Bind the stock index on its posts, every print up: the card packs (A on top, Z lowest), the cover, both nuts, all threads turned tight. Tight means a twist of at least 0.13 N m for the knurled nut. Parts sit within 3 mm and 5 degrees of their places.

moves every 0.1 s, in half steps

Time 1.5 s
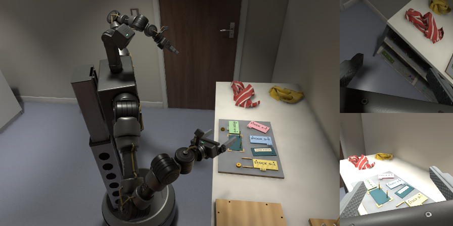C537 R544664427575507566565473429110e453706377 L498656630568573505531478407110e401605662

hold
R500496500 L500496500
R500488500e500488500 L500488500e500488500
R500476500e500476500 L500476500e500476500
R500464500e500464500 L500464500e500464500
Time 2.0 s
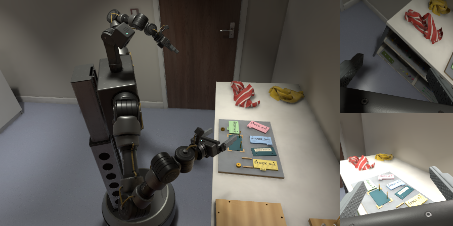C537 R544661427575507566565473429110e453703376 L498654630568573505531478407110e401603662

R500454500e501456498 L500454500e499456498
R500446500e503448495 L500446500e497450497
R500450500e501452498 L500450500e498454499
R498456501e500456500 L498456501e500456500
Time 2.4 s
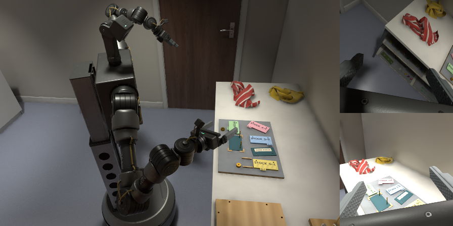C537 R544651427575507566565473429110e454693376 L498644630568573505531478407110e401594662

R498458501e501458502 L500458500e501458502
R500456500e500456500 L500456500e500456500
R500454500e502456499 L500454500e500456500
R500456500e500456500 L500456500e500456500
